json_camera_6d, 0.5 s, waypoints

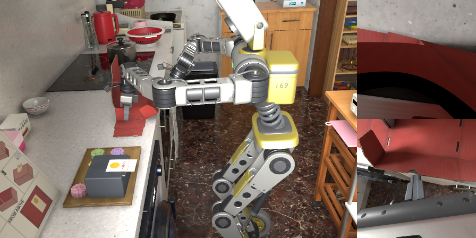R -73 -79 1540, -50 84 21, -36 -42 83, 0. L -220 -9 1455, -12 87 48, -2 -48 88, 2. Base. Camera 684, -5 -88 -47
{"right": {"position": [-0.073, -0.079, 1.540], "rotation": [-0.785, -0.339, -0.518, -0.364, -0.425, 0.829], "gripper": 0.000}, "left": {"position": [-0.220, -0.009, 1.455], "rotation": [-0.992, -0.096, -0.079, -0.023, -0.483, 0.876], "gripper": 0.002}, "base": [0.000, 0.000, 0.000]}

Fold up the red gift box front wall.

{"right": {"position": [-0.121, -0.099, 1.529], "rotation": [-0.781, -0.345, -0.520, -0.364, -0.424, 0.829], "gripper": 0.000}, "left": {"position": [-0.221, 0.011, 1.464], "rotation": [-0.994, -0.088, -0.065, -0.016, -0.473, 0.881], "gripper": 0.000}, "base": [0.000, 0.000, 0.000]}
